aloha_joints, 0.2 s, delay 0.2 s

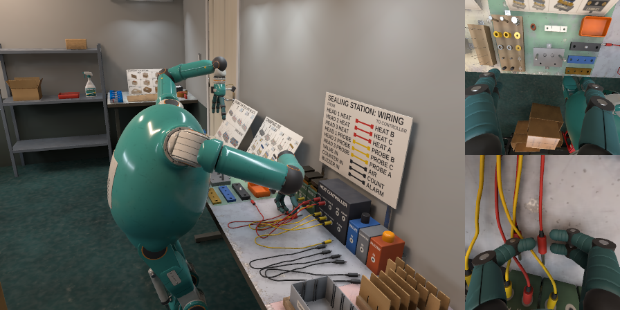R joints 76 38 -71 93 68 -92 -32, 463 -106 5, 3 -15 -99, -21 97 -15, 20, tips 0 -19 129, 12 18 131, -12 18 131. L joints 94 110 -53 124 -59 103 -46, 300 361 336, 0 0 -100, 0 -100 0, 126, tips 0 75 145, 12 -74 147, -12 -74 147. Torso joints 468. Base. Camera -164 -1268 733, 29 89 -34, 95 -31 1
[1.639, 1.911, -0.921, 2.165, -1.022, 1.795, -0.810, 1.00, 0.000, 0.075, 0.145, 0.012, -0.074, 0.147, -0.012, -0.074, 0.147, 1.330, 0.657, -1.242, 1.628, 1.187, -1.601, -0.554, 0.16, 0.000, -0.019, 0.129, 0.012, 0.018, 0.131, -0.012, 0.018, 0.131, 0.468, 0.000, 0.000, 0.000]

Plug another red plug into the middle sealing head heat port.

[1.641, 1.910, -0.920, 2.165, -1.022, 1.796, -0.808, 1.00, 0.000, 0.075, 0.145, 0.012, -0.074, 0.147, -0.012, -0.074, 0.147, 1.332, 0.648, -1.254, 1.623, 1.173, -1.611, -0.544, 0.17, 0.000, -0.020, 0.130, 0.012, 0.019, 0.131, -0.012, 0.019, 0.131, 0.468, 0.000, 0.000, 0.000]
